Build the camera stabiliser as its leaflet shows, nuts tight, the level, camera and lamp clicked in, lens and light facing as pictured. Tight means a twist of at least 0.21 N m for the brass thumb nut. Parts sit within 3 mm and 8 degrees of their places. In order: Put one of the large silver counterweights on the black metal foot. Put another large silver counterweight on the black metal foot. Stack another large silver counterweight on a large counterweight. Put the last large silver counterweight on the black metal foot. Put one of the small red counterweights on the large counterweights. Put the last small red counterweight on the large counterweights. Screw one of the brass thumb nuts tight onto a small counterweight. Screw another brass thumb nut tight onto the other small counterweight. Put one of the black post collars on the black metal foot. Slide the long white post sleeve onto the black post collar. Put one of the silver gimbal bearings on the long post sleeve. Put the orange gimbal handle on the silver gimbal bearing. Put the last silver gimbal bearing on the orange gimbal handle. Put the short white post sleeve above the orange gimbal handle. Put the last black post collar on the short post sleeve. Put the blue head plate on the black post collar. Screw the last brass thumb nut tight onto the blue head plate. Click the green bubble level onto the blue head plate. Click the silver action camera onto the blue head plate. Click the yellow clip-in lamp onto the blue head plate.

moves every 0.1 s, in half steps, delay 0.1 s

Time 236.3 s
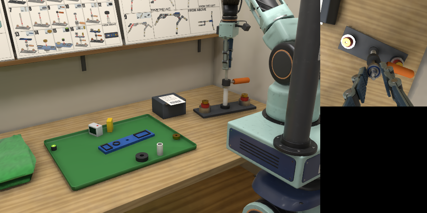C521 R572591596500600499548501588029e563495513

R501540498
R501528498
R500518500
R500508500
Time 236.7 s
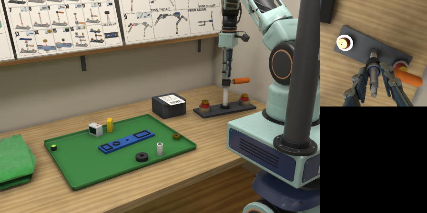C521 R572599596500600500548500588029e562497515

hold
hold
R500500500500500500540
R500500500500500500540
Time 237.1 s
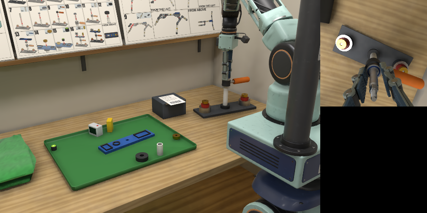C521 R572600596500600500548500588029e562497515

R500500500500500500540
R500500500500500500540
R500500500500500500540
R500500500500500500540
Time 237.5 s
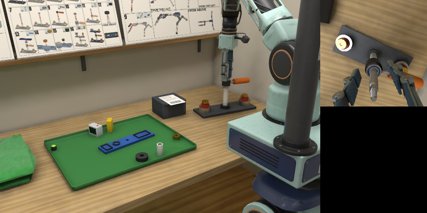C521 R573600596500600500548500588073e562497515

R500500500500500500530
hold
hold
hold
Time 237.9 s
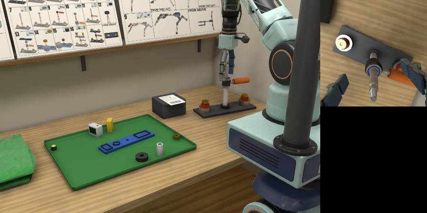C521 R573600596500600500548500588110e562497515

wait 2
R500508500500502500500
R500522500
R500534500
R500538500
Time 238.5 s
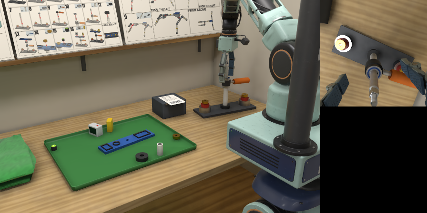C521 R573604596500600500549500587110e562499516

R500532500e491516508
R500522500
R498512499
hold
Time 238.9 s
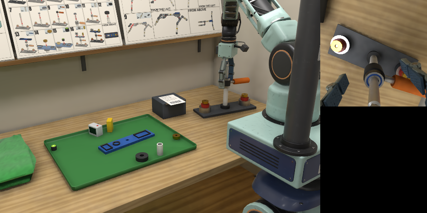C521 R572609596500600500549500587110e561501517

hold
hold
R500500500500516500500
R500500500500530500500
R500500500500528500500
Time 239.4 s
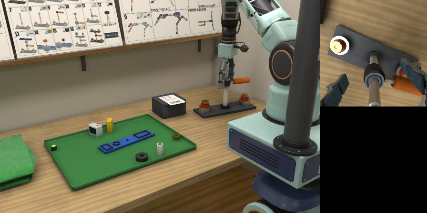C521 R572609596500600500556500583110e560501517

R502500501500520500500
R500500500500512500500
R500500500500508500500
hold
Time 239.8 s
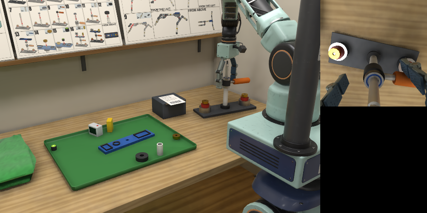C521 R572609596500600500566500575110e559501517

hold
R500500500500492500500
R500500500500486500500
R500500500500490500500
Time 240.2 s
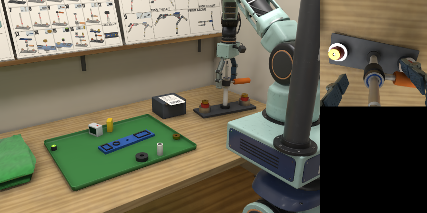C521 R572609596500600500564500577110e560501517

hold
hold
R500478500
R501458498
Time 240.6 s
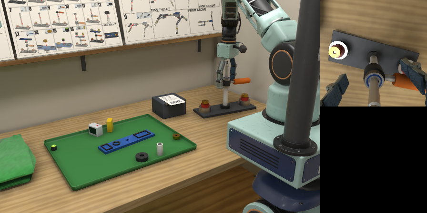C521 R572609596500600500562500578110e560501517

R504446493
R509450482498502499500
R517458457498504499500
R520470433500504500500
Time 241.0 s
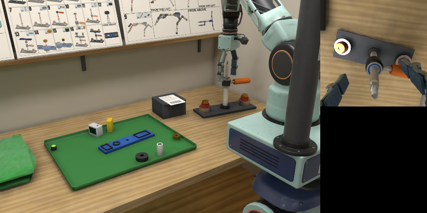C521 R574598593500600500563500578110e561493511

R508484415500506500500e493442440
R490496405498508499460e485446435
R467506405498508499460e484452435
R452510409498506499460e481460436
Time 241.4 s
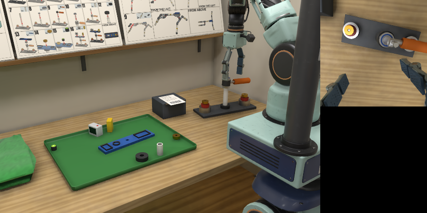C521 R574595574500600500567500575104e559480497

R440514414498506499460e479470442
R432518420498506499460e478478448
R426520424498506499464
R423520430498506499500
